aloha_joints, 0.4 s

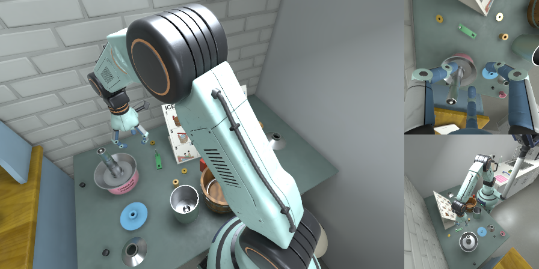R joints -11 30 91 0 55 -147, 526 105 268, -2 1 -100, -92 38 2, 60, tips 0 -38 146, 33 19 147, -33 19 146. Torso joints 316. Base. Camera 29 162 804, 50 -40 -77, -62 -79 0
[-0.190, 0.531, 1.583, 0.002, 0.962, -2.559, 0.42, 0.000, -0.038, 0.146, 0.033, 0.019, 0.147, -0.033, 0.019, 0.146, 0.316, 0.000, 0.000, 0.000]

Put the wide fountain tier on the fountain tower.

[-0.015, 0.456, 1.789, 0.019, 0.832, -2.583, 0.42, 0.000, -0.038, 0.146, 0.033, 0.019, 0.147, -0.033, 0.019, 0.146, 0.316, 0.000, 0.000, 0.000]
